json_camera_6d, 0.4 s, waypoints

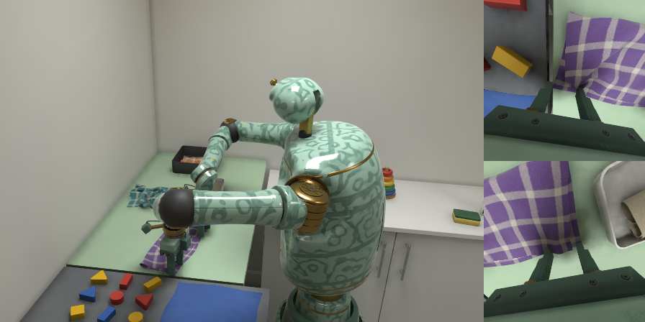R -132 241 1524, -3 91 41, 29 -38 88, 45. L -203 324 1328, -3 91 41, 29 -38 88, 46. Base. Camera 857, 3 -91 -40
{"right": {"position": [-0.132, 0.241, 1.524], "rotation": [-0.955, -0.148, 0.257, 0.295, -0.382, 0.876], "gripper": 0.045}, "left": {"position": [-0.203, 0.324, 1.328], "rotation": [-0.956, -0.150, 0.253, 0.292, -0.382, 0.877], "gripper": 0.046}, "base": [0.000, 0.000, 0.000]}

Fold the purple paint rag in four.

{"right": {"position": [-0.132, 0.208, 1.510], "rotation": [-0.955, -0.147, 0.258, 0.295, -0.383, 0.875], "gripper": 0.047}, "left": {"position": [-0.203, 0.291, 1.314], "rotation": [-0.956, -0.150, 0.254, 0.292, -0.381, 0.877], "gripper": 0.046}, "base": [0.000, 0.000, 0.000]}
